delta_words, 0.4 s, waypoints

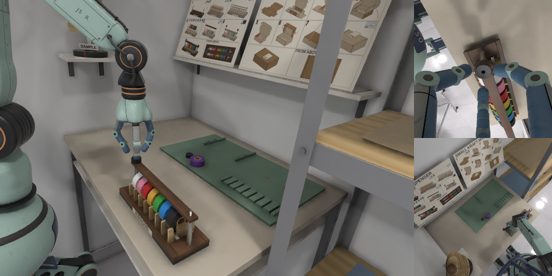R -174 311 641, 1 100 0, 98 -1 -20, 37, tips 0 -26 146, 23 13 146, -23 13 146. Base. Camera 450, 3 37 93, 100 -8 0

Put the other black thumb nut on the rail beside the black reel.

R right 28 up 8 away 48 ccw 8 open 3t500498500i501501500m499500501 B500500500
